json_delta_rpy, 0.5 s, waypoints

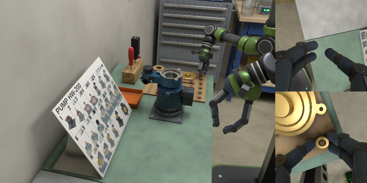R 309 -386 20, 0 0 -100, -50 -87 0, 21, tips 0 -19 145, 12 18 147, -12 20 146. L 399 456 293, 34 25 -91, 87 -45 20, 13, tips 0 15 145, 12 -14 147, -12 -15 147. Base. Camera 590 1042 740, 5 -85 -52, -100 -7 2

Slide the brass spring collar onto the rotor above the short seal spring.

{"right": {"position": {"x": -0.2, "y": -0.4, "z": -4.5}, "rotation": {"roll": -0.1, "pitch": -0.1, "yaw": 0.0}, "grip": 0.01, "thumb": {"thumb_x": 0.0, "thumb_y": 6.3, "thumb_z": 0.0}, "index": {"index_x": 0.0, "index_y": -6.2, "index_z": 0.0}, "middle": {"middle_x": 0.0, "middle_y": -4.0, "middle_z": 0.0}}, "left": {"position": {"x": -0.2, "y": 0.4, "z": -0.1}, "thumb": {"thumb_x": 0.0, "thumb_y": -0.7, "thumb_z": -0.7}, "index": {"index_x": 0.0, "index_y": -0.2, "index_z": 0.1}, "middle": {"middle_x": 0.0, "middle_y": -0.4, "middle_z": -0.1}}, "base": {"forward": 0.0, "left": 0.1, "turn_left": 0.0}}
